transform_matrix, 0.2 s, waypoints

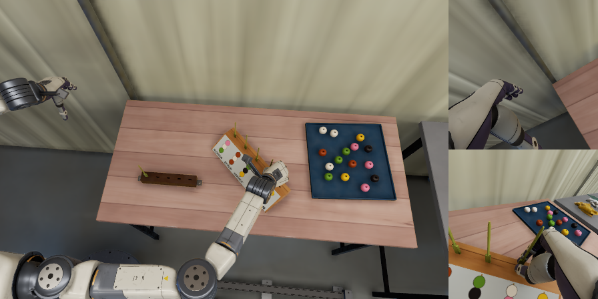R 444 -795 92, 32 13 -94, 51 -86 5, 0, tips 15 39 125, 16 54 126, 6 44 68, -10 41 60, -22 41 55. L 616 -108 306, 0 0 -100, -100 0 0, 96, tips 15 12 123, 21 -106 124, 4 -106 125, -13 -107 122, -28 -104 102. Base. Camera 56 -646 1151, 41 2 -91, 0 -100 -2
right matrix: 0.802 0.507 0.315 0.444 0.492 -0.861 0.131 -0.795 0.338 0.050 -0.940 0.092; gripper: 0.000; thumb: 0.015 0.039 0.125; index: 0.016 0.054 0.126; middle: 0.006 0.044 0.068; ring: -0.010 0.041 0.060; little: -0.022 0.041 0.055
left matrix: 0.000 -1.000 0.000 0.616 -1.000 0.000 0.000 -0.108 0.000 0.000 -1.000 0.306; gripper: 0.096; thumb: 0.015 0.012 0.123; index: 0.021 -0.106 0.124; middle: 0.004 -0.106 0.125; ring: -0.013 -0.107 0.122; little: -0.028 -0.104 0.102
base: 0.000 0.000 0.000

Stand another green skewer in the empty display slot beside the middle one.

right matrix: 0.802 0.507 0.316 0.444 0.492 -0.861 0.131 -0.795 0.338 0.050 -0.940 0.087; thumb: 0.015 0.044 0.123; index: 0.017 0.048 0.124; middle: 0.006 0.044 0.069; little: -0.021 0.041 0.055
